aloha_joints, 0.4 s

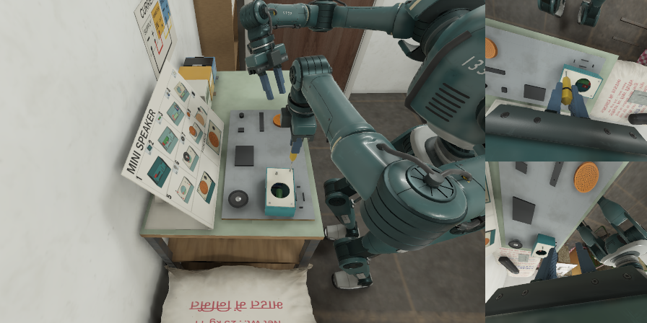R joints 76 37 -63 86 -73 102 102, 457 -133 1021, -31 39 -87, -77 -64 -1, 37. L joints 98 25 -95 104 -83 87 -99, 414 51 995, 0 0 -100, -3 100 0, 16. Torso joints 400. Base. Camera 517 496 1489, 5 -62 -78, -100 -4 -3
[1.714, 0.435, -1.650, 1.821, -1.452, 1.520, -1.731, 0.14, 1.319, 0.647, -1.104, 1.503, -1.273, 1.777, 1.786, 0.33, 0.400, 0.000, 0.000, 0.000]

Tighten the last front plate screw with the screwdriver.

[1.740, 0.441, -1.639, 1.828, -1.431, 1.524, -1.599, 0.00, 1.319, 0.647, -1.104, 1.503, -1.273, 1.777, 1.786, 0.33, 0.400, 0.000, 0.000, 0.000]
